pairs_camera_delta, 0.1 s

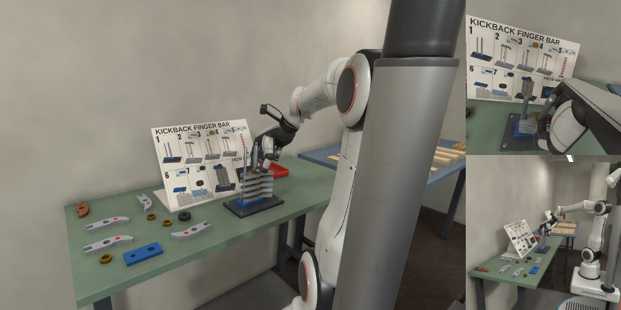R 82 58 896, -30 95 14, -24 -21 95, 9, tips 25 45 155, 26 86 156, 9 64 89, -14 61 79, -31 60 72. Base. Camera 451, 2 -95 -30

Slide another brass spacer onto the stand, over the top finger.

position x=+1 y=+2 z=+1 rotation rx=-0.1 ry=+0.0 rz=-0.1 grip=+1 thumb thumb_x=+0 thumb_y=-1 thumb_z=+0 index index_x=+0 index_y=+1 index_z=+0 middle middle_x=+0 middle_y=+0 middle_z=+0 ring ring_x=-1 ring_y=+0 ring_z=+0 little little_x=+1 little_y=+0 little_z=+0 | base forward=+0 left=+0 turn_left=+0.0
